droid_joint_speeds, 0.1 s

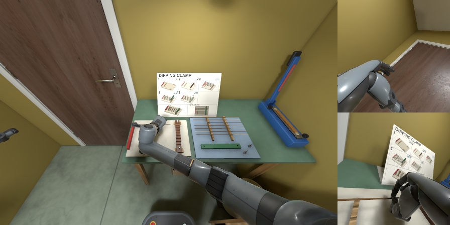R joints 32 -1 -57 69 -29 -80 107, 621 70 39, 36 7 -93, 80 -54 27, 0, tips 17 39 107, 24 51 109, 6 44 66, -13 41 59. L joints -63 18 43 139 -104 -12 -121, 340 484 393, 99 -10 10, -8 -97 -24, 96, tips 17 13 122, 29 -106 123, 6 -107 125, -18 -107 121. Torso joints 712. Base. Head 0 46. Camera 156 0 649, 69 0 -73, 0 -100 0

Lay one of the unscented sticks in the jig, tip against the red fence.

[0.13, 0.04, -0.20, -0.17, 0.17, 0.06, 0.22, 1.00, 0.000, 0.000, 0.000, 0.000, 0.000, 0.000, 0.000, 0.000, 0.000, 0.000, 0.000, 0.000, -0.01, 0.01, -0.02, -0.01, -0.01, -0.02, 0.01, 0.00, 0.000, 0.000, 0.000, 0.000, 0.000, 0.000, 0.000, 0.000, 0.000, 0.000, 0.000, 0.000, 0.005, 0.000, 0.000, 0.00, 0.00, 0.00]
